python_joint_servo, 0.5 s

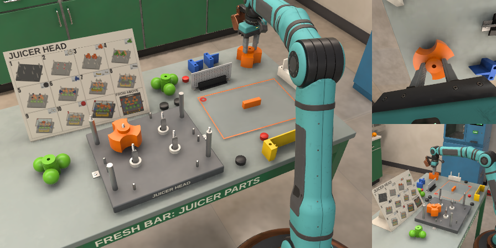R joints 20 21 80 0 79 -25, 821 -274 66, 0 0 -100, -9 100 0, 39. Base. Camera -253 559 884, 66 -32 -68, -45 -89 -1
arm.servo_j([0.346, 0.370, 1.397, 0.003, 1.370, -0.439])
arm.gripper.move(0.039)
base.move(0.000, 0.000, 0.000)

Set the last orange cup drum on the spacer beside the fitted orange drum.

arm.servo_j([0.278, 0.271, 1.389, 0.003, 1.479, -0.328])
arm.gripper.move(0.024)
